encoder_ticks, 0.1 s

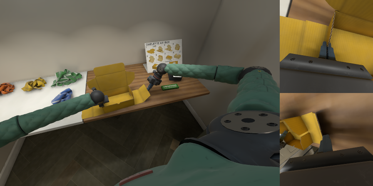R joints 46 71 -65 104 99 -59 29, 681 -426 60, 7 49 -87, -13 -86 -50, 0. L joints 65 28 -93 106 35 -74 79, 744 -36 33, 49 -7 -87, -14 -99 0, 3. Torso joints 859. Camera 133 -44 718, 60 -33 -73, -48 -88 0
2569,2861,1306,3227,3177,1381,2379,0,2792,2367,988,3258,2444,1202,2942,3,859

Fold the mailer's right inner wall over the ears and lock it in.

2538,2859,1321,3203,3322,1436,2267,0,2793,2364,988,3257,2446,1197,2945,0,857
